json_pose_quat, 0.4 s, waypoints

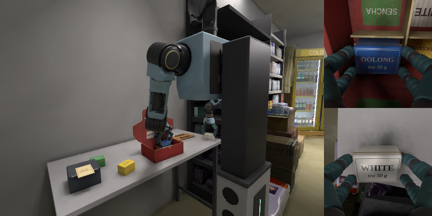R 356 -444 51, 1 -3 -100, 95 32 -1, 72, tips 19 -45 132, 19 43 132, -19 45 132, -19 -45 132. L 418 -25 64, 3 -7 -100, 1 100 -7, 66, tips 19 41 131, 19 -42 131, -19 -42 131, -19 40 131. Base. Camera -344 564 398, 79 -60 -11, -61 -79 -3
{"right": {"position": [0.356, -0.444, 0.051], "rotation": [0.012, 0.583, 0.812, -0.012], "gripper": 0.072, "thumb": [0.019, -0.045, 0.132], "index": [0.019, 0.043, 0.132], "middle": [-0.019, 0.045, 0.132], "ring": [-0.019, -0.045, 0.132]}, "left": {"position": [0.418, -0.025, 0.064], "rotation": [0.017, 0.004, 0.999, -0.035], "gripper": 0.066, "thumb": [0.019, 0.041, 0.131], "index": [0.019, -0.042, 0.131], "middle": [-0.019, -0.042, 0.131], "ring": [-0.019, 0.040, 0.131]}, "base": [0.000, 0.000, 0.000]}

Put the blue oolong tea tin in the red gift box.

{"right": {"position": [0.356, -0.444, 0.050], "rotation": [0.014, 0.587, 0.810, -0.012], "gripper": 0.082, "thumb": [0.019, -0.049, 0.131], "index": [0.019, 0.049, 0.131], "middle": [-0.019, 0.049, 0.132], "ring": [-0.019, -0.049, 0.132]}, "left": {"position": [0.417, -0.024, 0.058], "rotation": [0.018, 0.004, 0.999, -0.035], "gripper": 0.052, "thumb": [0.019, 0.024, 0.129], "index": [0.019, -0.014, 0.127], "middle": [-0.019, -0.015, 0.127], "ring": [-0.019, 0.014, 0.127]}, "base": [-0.001, 0.000, 0.000]}
